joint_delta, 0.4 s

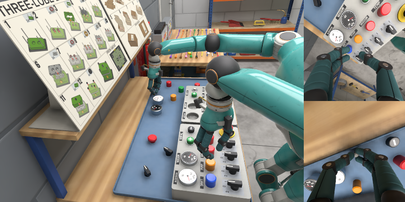R joints 107 45 -65 53 -99 89 -38, 691 -196 851, 10 0 -99, -34 -94 -3, 1, tips 0 -9 145, 12 11 146, -12 9 147. L joints 128 103 -82 119 -68 96 -97, 410 339 988, 0 0 -100, -79 -62 0, 21, tips 0 20 145, 12 -18 147, -12 -19 147. Torso joints 380. Base. Camera 460 786 1435, 20 -82 -54, -98 -19 -8

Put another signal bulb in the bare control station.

R497546509635511528589499t500505499i500498499m500497499 L500500500501500500500501t500500500i500500500m500500500
